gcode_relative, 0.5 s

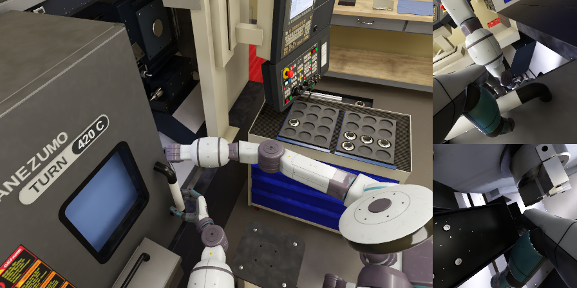R 1201 -203 889, 54 -33 -77, 80 50 34, 87, tips 21 4 153, 30 112 154, 6 112 154. L 849 35 1033, 99 3 -14, -3 100 0, 39, tips 22 -29 154, 30 -88 155, 6 -87 154. Camera 379 517 2013, 33 -61 -72, -91 -40 -8

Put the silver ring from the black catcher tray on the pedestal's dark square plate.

T1 G91 G1 X0.1 Y2.4 Z-13.0 A13.9 B2.2 C1.4 S86.4
T1 M100 (index) -0.1 -1.4 0.8
T2 G91 G1 X-0.1 Y-0.2 Z0.1 A0.0 B0.0 C0.0 S37.0
T2 M100 (middle) -1.0 -0.4 0.1
